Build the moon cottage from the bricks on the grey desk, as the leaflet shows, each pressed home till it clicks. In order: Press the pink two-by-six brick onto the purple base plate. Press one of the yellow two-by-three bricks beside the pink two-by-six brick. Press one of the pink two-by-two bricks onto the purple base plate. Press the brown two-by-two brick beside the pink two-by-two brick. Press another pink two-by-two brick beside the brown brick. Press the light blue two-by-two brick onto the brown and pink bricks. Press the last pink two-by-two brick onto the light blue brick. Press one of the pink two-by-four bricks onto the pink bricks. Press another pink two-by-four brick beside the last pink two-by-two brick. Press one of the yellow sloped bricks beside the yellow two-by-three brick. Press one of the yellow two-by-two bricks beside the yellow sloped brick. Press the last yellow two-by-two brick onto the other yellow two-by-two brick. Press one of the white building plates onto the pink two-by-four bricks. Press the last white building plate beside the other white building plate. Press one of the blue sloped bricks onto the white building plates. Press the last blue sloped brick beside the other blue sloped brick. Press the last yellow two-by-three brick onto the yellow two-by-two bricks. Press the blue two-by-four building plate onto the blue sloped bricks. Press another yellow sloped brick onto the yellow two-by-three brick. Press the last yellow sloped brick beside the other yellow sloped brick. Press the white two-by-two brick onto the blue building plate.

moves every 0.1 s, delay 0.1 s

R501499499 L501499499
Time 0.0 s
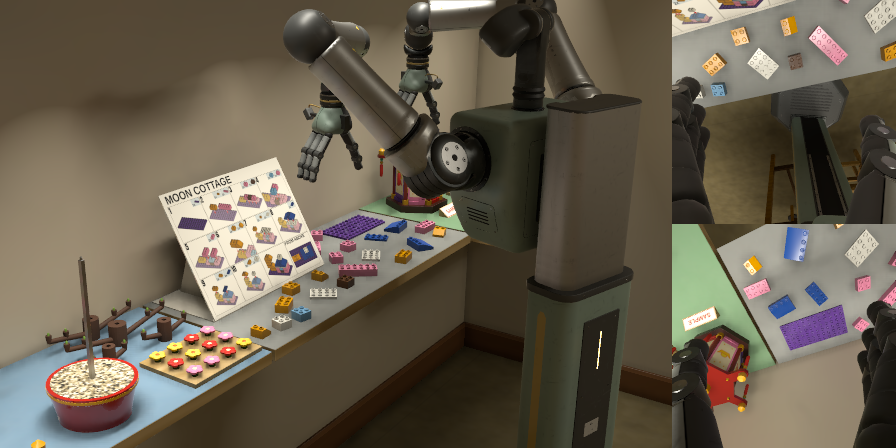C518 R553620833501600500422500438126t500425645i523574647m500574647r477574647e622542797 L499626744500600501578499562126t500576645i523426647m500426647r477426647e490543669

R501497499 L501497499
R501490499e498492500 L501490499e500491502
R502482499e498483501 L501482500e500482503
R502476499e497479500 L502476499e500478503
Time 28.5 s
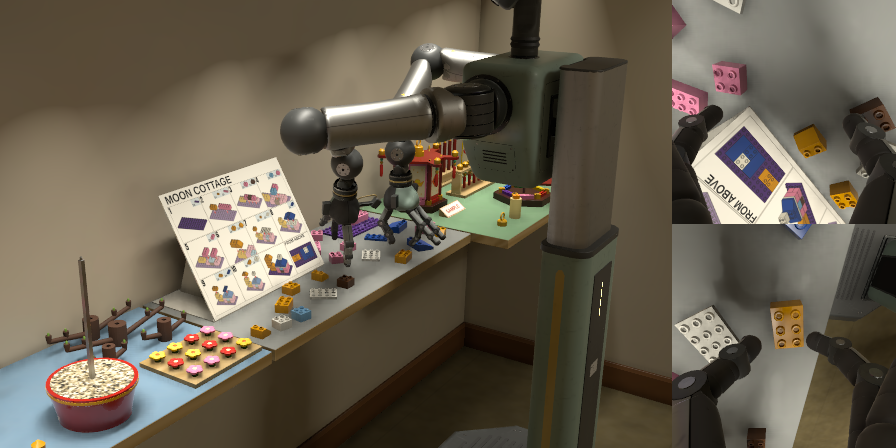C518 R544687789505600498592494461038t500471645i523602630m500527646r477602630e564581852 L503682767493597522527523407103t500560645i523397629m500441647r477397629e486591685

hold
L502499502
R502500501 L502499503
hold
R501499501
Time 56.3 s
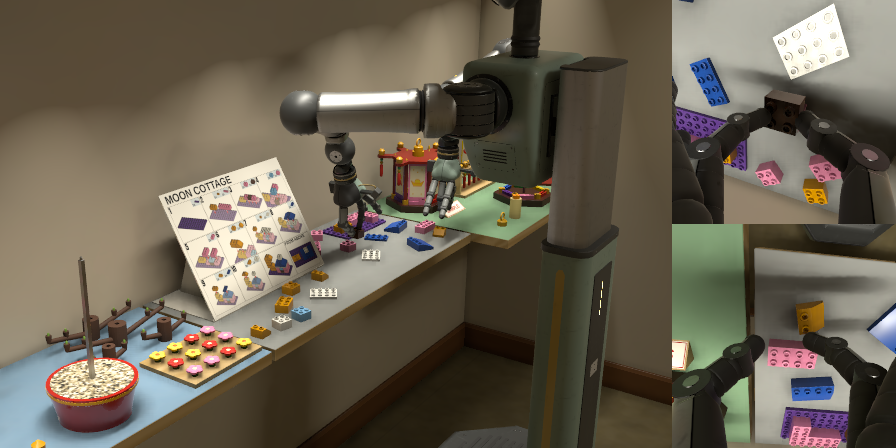C518 R577682845500600501458501409032t500474645i523601630m500524646r477603629e625581891 L512681806517595525448530420020t500519644i523412640m500481647r477412640e484589721

L508498557502501500500t500478491i500503501m500538478r500502501e516504550
L507497558503500500500t500478490i500502501m500539477r500501500e519502550
L507501554502500499500t500477490i500502501m500540476r500502501e522504548
L507499553502500499500t500476489m500541475r500502501
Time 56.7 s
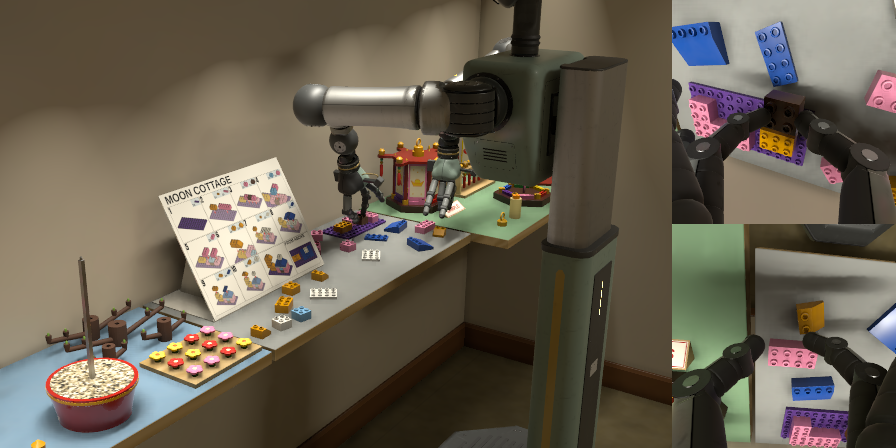C518 R578683845500600501458501409032t500474645i523601630m500524646r477603629e625581891 L516681832518595527447532421020t500518644i523415641m500481647r477415641e491590743

L506499547503501500500i500502501m500542474
L505502536503501500500t500475488i500502501m500543472r500502501
L503504525
L501505513502500500500t500474487i500502501m500545470r500502501
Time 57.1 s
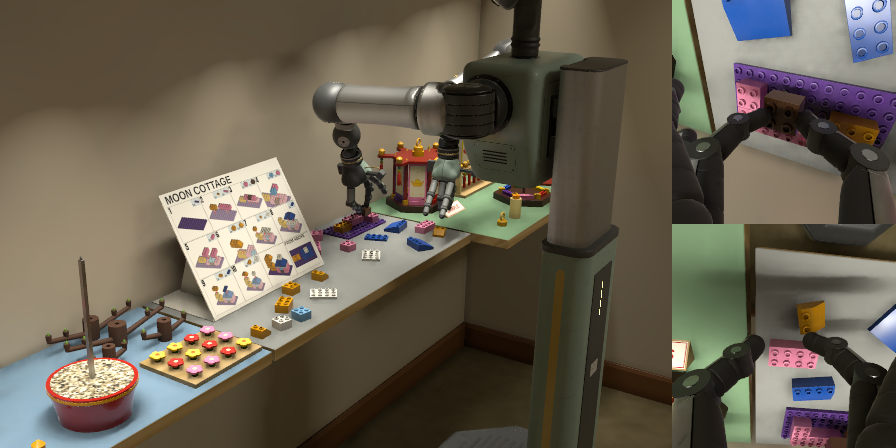C518 R578683845500600501458500409032t500474645i523601630m500524646r477603629e625582891 L518681853520594529447535423019t500518644i523416642m500481647r477416642e501592760

L501504504
Lt500473487i500503501m500546468r500503501
L501500499t500472486m500547466r500503501
Li500502501m500548465
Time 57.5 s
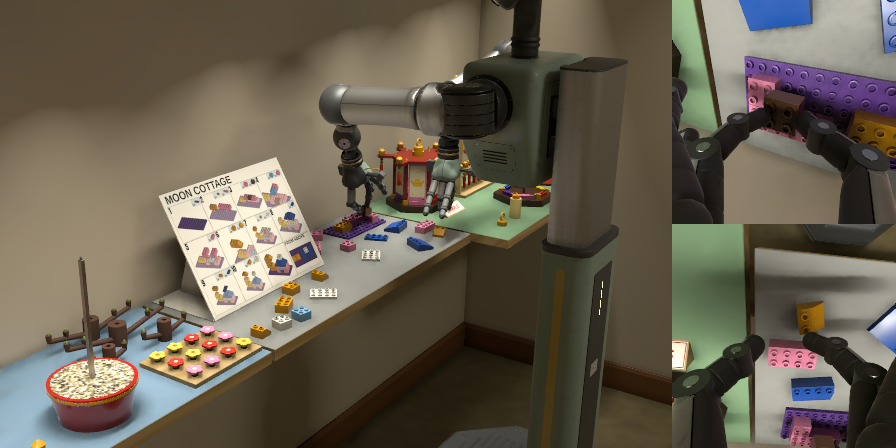C518 R577683845500600501458501409032t500474645i523601630m500524646r477603629e625582891 L519683857520593530447536423019t500518644i523418643m500481647r477418643e504593764

Lt500471485i500502501m500549464r500502501
hold
L500498498
L500498497
hold
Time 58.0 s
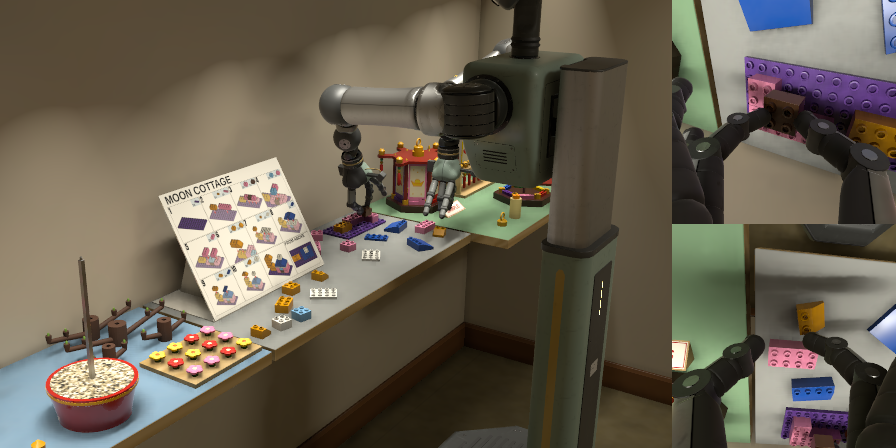C518 R578683845500600500458500409032t500474645i523601630m500524646r477603629e625582891 L519683857520593530447536423019t500517644i523421644m500481647r477421644e503593764

L500499498500500499500
hold
hold
L502502498501500499500
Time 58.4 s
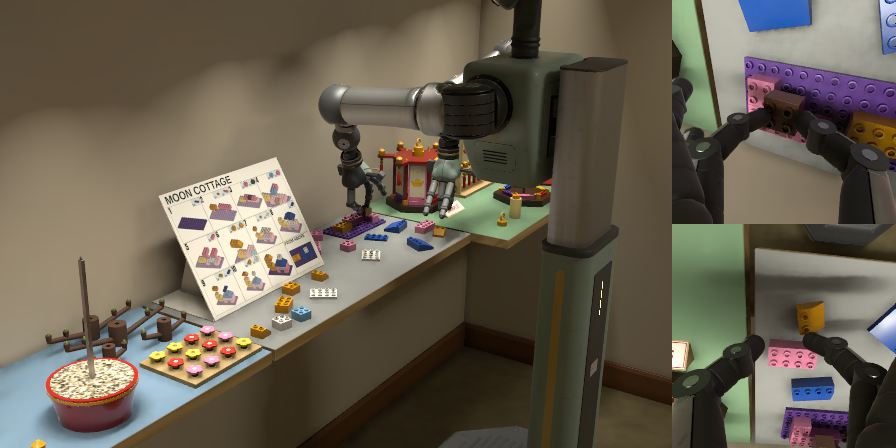C518 R578683845500600501458500409032t500474645i523601630m500524646r477603629e625582891 L518683856521593530447537423019t500517644i523421644m500481647r477421644e503593763

L503506498502501498500
L502509498
L500509499
L500509500
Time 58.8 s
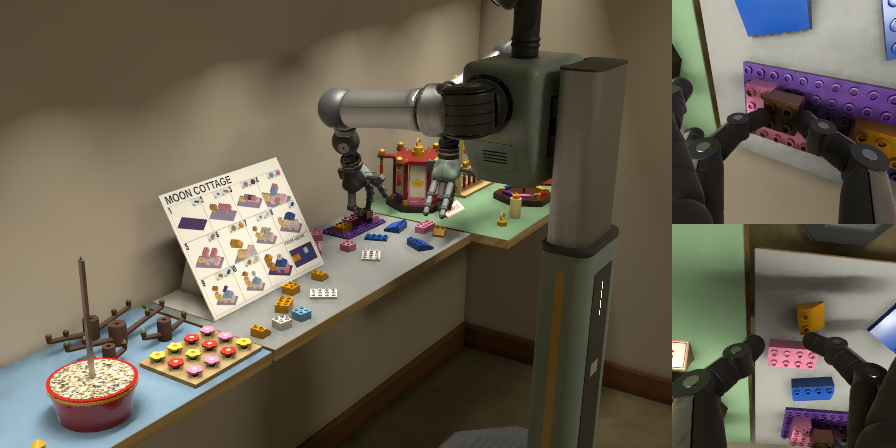C518 R578683845500600501458501409032t500474645i523601630m500524646r477603629e625582891 L519686856523592531447539424019t500517644i523421644m500481647r477421644e503596763

L500508500
L500505500
L501504499
L501505499
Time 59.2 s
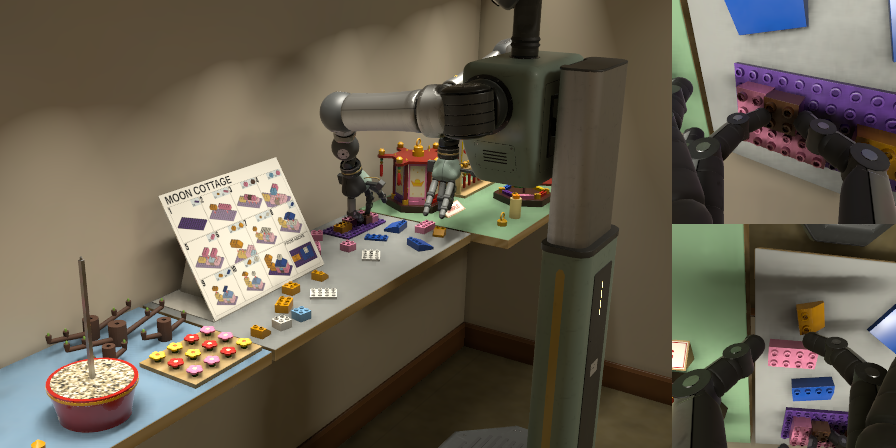C518 R578683845500600501458500409032t500474645i523601630m500524646r477603629e625582891 L519690857523592531447539424019t500517644i523421644m500481647r477421644e504598764

L500507499t500472486i500501501m500549463r500501501
L500509499
L500511499
L500511499501500499500
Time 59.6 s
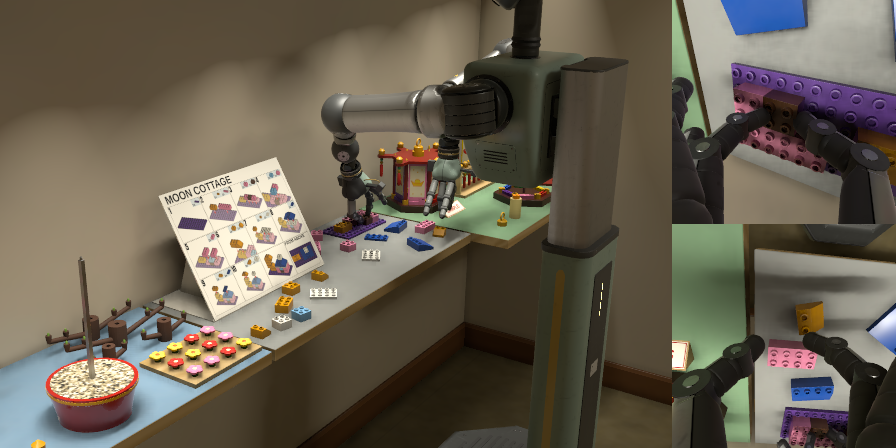C518 R578682844500600501458501409032t500474645i523601630m500524646r477603629e625582891 L519691857523592532447539425019t500517643i523422645m500481647r477422645e505599764

L500511498501500499500t500470484m500548467
L500511498502500498500
L501510499502500498500
L501505499
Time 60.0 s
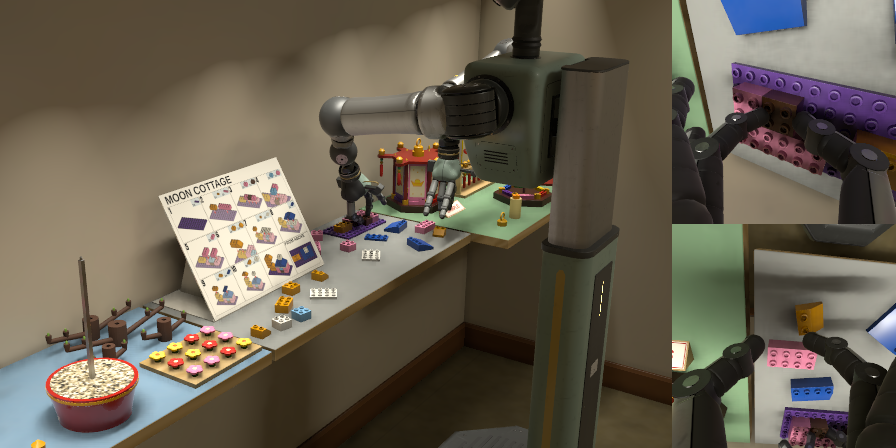C518 R578683844500600501458501409032t500474645i523601630m500524646r477603629e625582891 L519692857526589536449545427018t500515642i523422645m500479647r477422645e502601760

L502501499498500502500
L502501499497500502500
hold
hold
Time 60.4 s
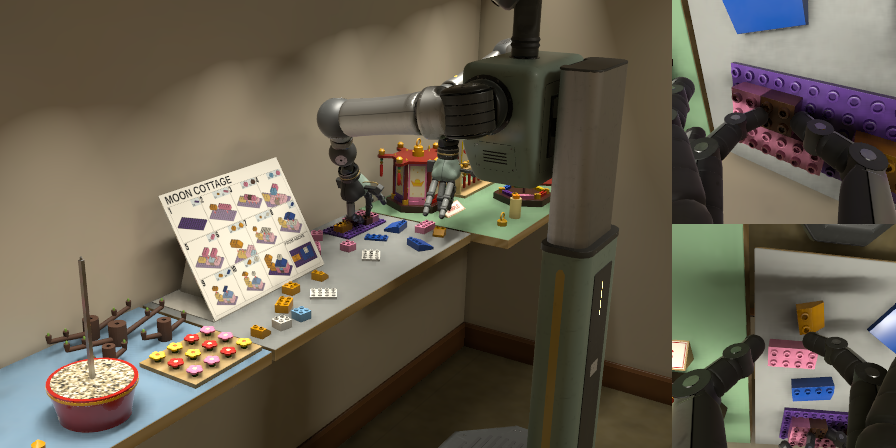C518 R577683845500600500458500409032t500474645i523601630m500524646r477603629e625582891 L519692857526590535448544426018t500514642i523422645m500479648r477422645e502601761

hold
L501500498t500479490m500541477
Lt500493497m500516495
L501499498t500501500m500499500
hold
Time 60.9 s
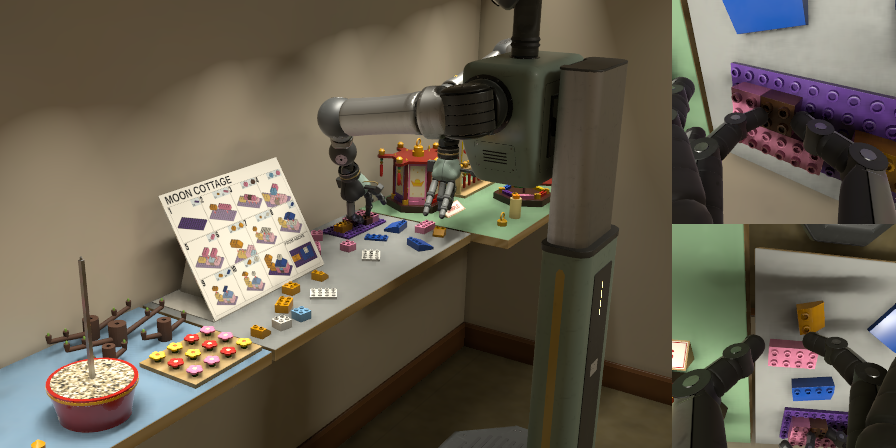C518 R578683845500600501458500409032t500474645i523601630m500524646r477603629e625582891 L519691857526590535448543426019t500515642i523422645m500479648r477422645e503601761

L501497499t500501500m500499500
L501495499t500501500m500499500
L501491499t500503500m500497500e501492502
L500486497t500508501i500492496m500494499r500492496
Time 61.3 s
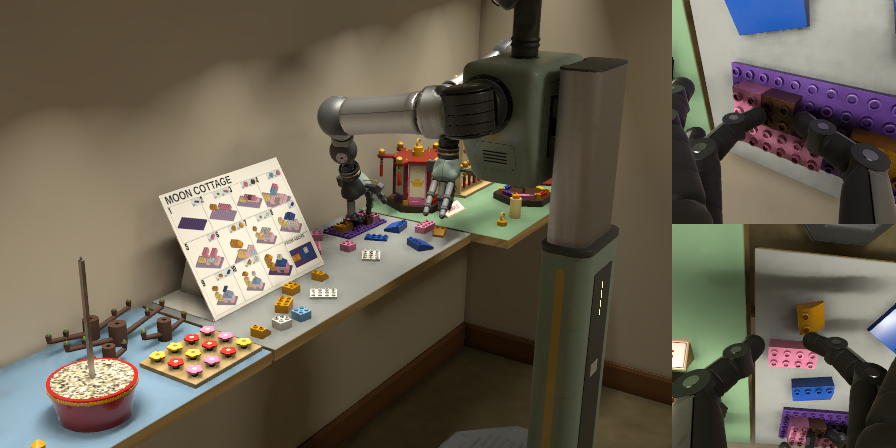C518 R578683845500600501458500409032t500474645i523601630m500524646r477603629e625582891 L519690857525590534448543426022t500516643i523422645m500477648r477422645e503600761

L498481489500500501500t500510502i500486492m500496499r500486492
L496479478499501502500t500509502i500483490r500483489
R500499499500500500500 L491484462498501502500i500487491r500484489
L488491449498501503500t500504501i500488492r500489492
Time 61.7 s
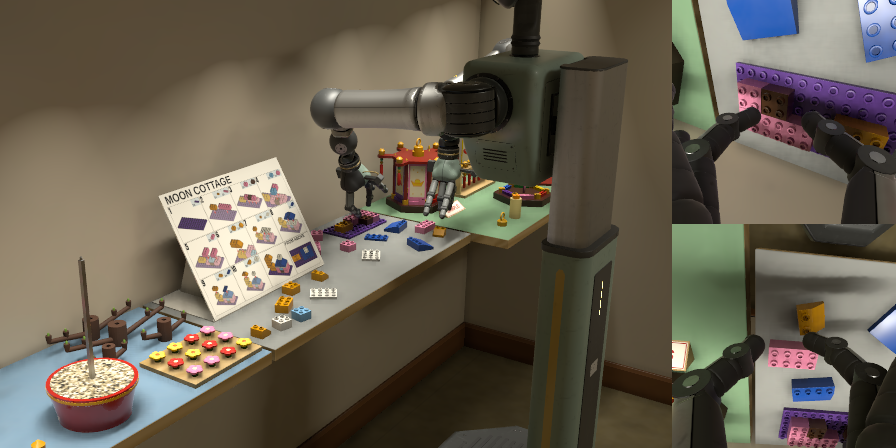C518 R578683845500600500458500409032t500474645i523601630m500524646r477603629e625581891 L518682851524591534447541426035t500525644i523408638m500473647r477409638e499594757

L486496441498502503500i500491493m500501500r500491494e476490454
R500498498 L487499440498502503500
R498497497 L487500439498502503500
R494495496 L486501437497502504500t500501500r500499499
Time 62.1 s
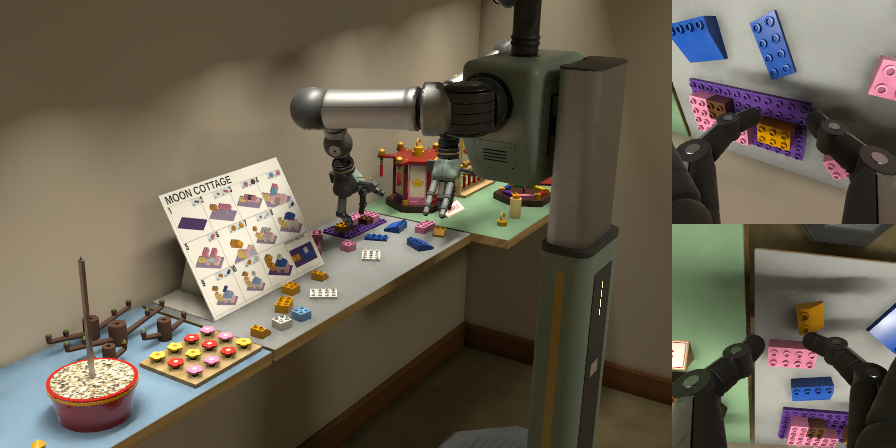C518 R578682844500600500458500409032t500474645i523601630m500524646r477603629e625581891 L512681825519593531443536426037t500528645i523398630m500473647r477398630e488590737

R484496491499501500500 L486500438497502504500e490492451
R474499486498502501500 L487500439498502503500e493493450
R464500481497503502500 L486500439498501503500e496494449
R455500477497504502500 L486500438498501504500e500493447
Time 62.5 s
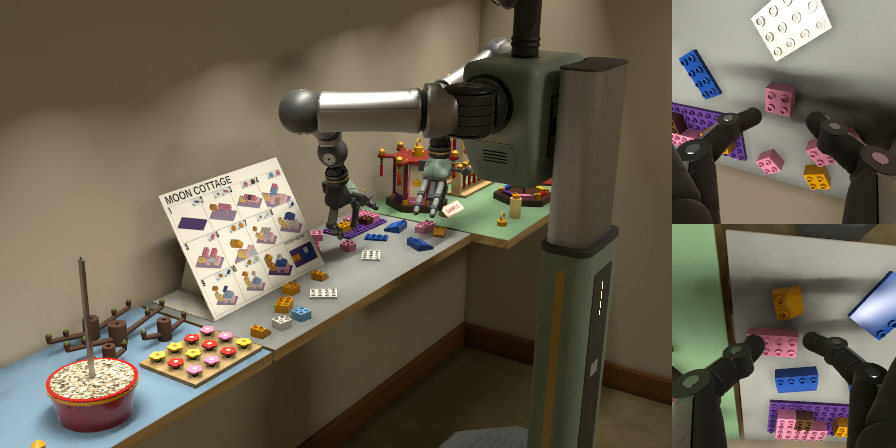C518 R566682839499600497456497410032t500474645i523601630m500524646r477603629e614581889 L505682795514595527439530427037t500528645i523398630m500473647r477398629e483587707

R451500475497505502500 L486501439498502504500
R450501474496505502500 L486501439497502503500
R450500473496505503500 L487500439497501503500
R449500474496505503500e461505478 L487499439498501504500
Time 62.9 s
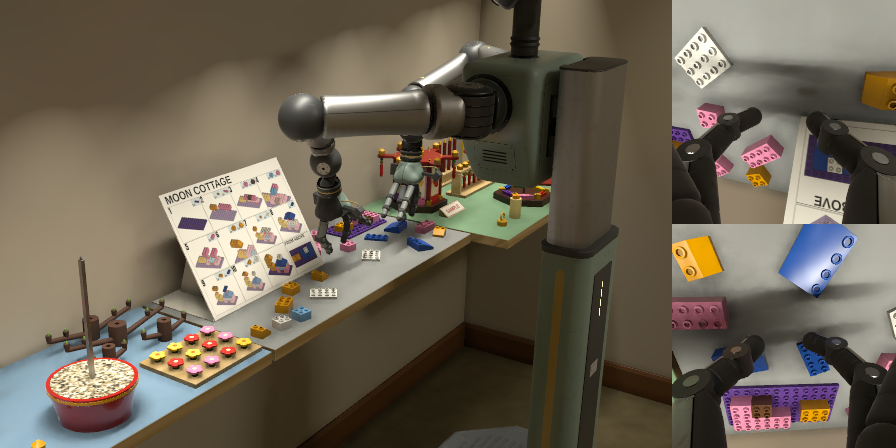C518 R547682829497600493450492414032t500474645i523601630m500524646r477603629e600583884 L499682771510597524436524427037t500528645i523398630m500473647r477398629e485586689

R450501474497504503500e462503477 L487500440498502504500
R451500475497504503500e465505476 L487500441498502504500
R452501476496505503500e468507476 L487500439498501504500
R456502478496505503500 L487500441498501504500
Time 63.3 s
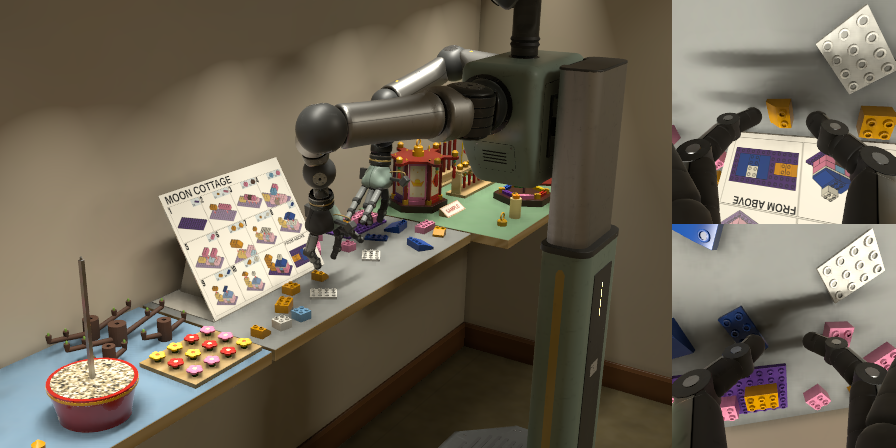C518 R524682817493599488445486418032t500474645i523601630m500524646r477603629e583585873 L493683744504598522433519428037t500528645i523398630m500473647r477398629e495586664

R464503481497504504500 L487500441498501504500
R473504486497504504500 L487500441498501504500
R484506492497504503500 L488500443498501504500
R493506497498503502500 L490501448498501504500
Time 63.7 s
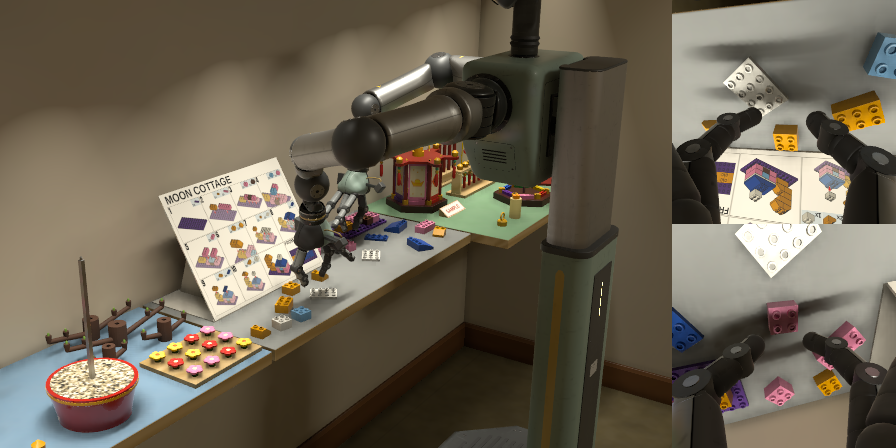C518 R509685809488598484440480423032t500474645i523601630m500524646r477603629e574588865 L487683718499598519431513429037t500528645i523398630m500473647r477398629e513587643

R498503499 L491503456497501505500e531507479
L493505468498501505500e522507487
L496505480498501503500
L498505489498501502500
